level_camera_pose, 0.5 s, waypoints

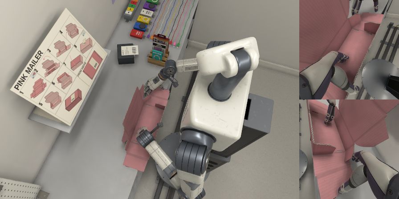R 49 1327 665, 1 100 0, -90 0 -44, 96, tips 15 -12 123, 21 106 124, 4 106 125, -13 107 122, -29 105 102. L 22 1323 366, 38 92 -11, 55 -33 -77, 96, tips 15 9 122, 21 -106 124, 3 -105 125, -12 -105 122, -28 -104 102. Base. Camera 2122, 1 91 42, 100 -1 0
R512832416501600500410500456096t500500500i500500500m500500500r500500500l500500500 L505831342538592489555467423096t500500500i500500500m500500500r500500500l500500500 B500500500

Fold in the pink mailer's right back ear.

R515832394501600500410501456096i501500500m500499501l501500500 L506832341542590487554464424096t499499500m501497500r498502500 B500501500
